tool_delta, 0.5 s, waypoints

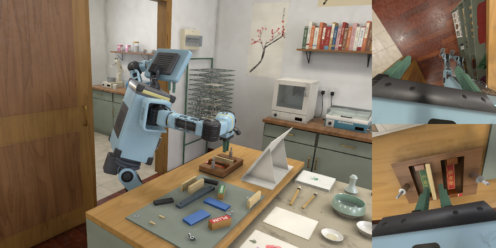R 277 619 1721, 0 100 0, -53 0 -84, 23. L -101 341 2289, 0 100 0, 33 0 -94, 110. Base. Camera 742, 1 26 97, 100 -4 0

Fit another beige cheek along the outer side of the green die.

R627632490499499432508 L500501500 B500500500
